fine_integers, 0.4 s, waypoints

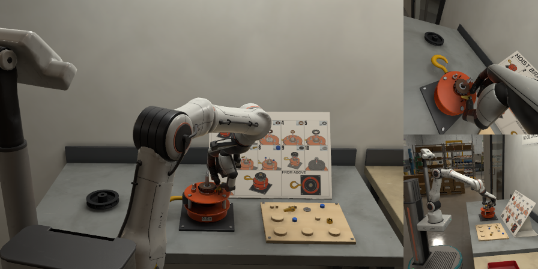R 641 -45 927, 1 0 -100, 74 68 1, 7, tips 24 46 155, 25 88 157, 9 61 105, -14 59 92, -31 56 82. Base. Camera -734 -374 1648, 90 26 -36, 27 -96 0
64089,-4489,92736,12591,28686,25,702,2427,4625,15476,2522,8777,15701,886,6137,10459,-1386,5870,9160,-3054,5648,8215,0,0,0

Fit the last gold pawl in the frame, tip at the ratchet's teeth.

64363,-5451,95236,12587,28684,25,1004,2428,4326,15475,2422,8976,15701,847,6193,10438,-1385,5743,9411,-3060,5547,8473,-10,8,0
